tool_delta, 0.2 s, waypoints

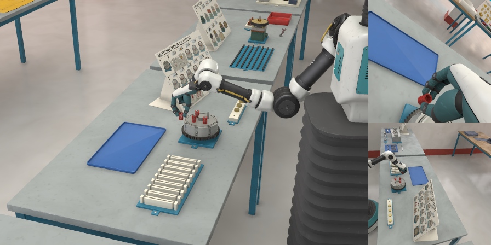R -2 911 1805, 1 100 -1, -90 1 45, 11, tips 15 35 125, 24 61 125, 6 60 125, -10 43 56, -22 42 51. Base. Camera 1054, 0 47 88, 100 -1 0

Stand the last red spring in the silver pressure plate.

R497496497500500500489t501512497i499494498m500495497r499500501l500500500
